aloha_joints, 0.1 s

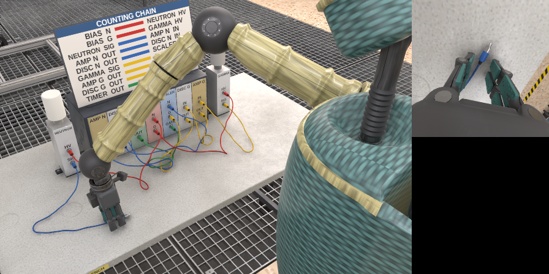R joints 118 -19 43 85 -46 -49 171, 643 284 20, -1 -7 -100, -99 14 0, 36. Torso joints 642. Camera -209 644 961, 61 -53 -59, -67 -74 -3
[2.056, -0.326, 0.752, 1.487, -0.795, -0.854, 2.978, 0.32, 0.642]

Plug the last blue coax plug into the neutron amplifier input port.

[2.052, -0.328, 0.750, 1.483, -0.794, -0.857, 2.976, 0.23, 0.642]
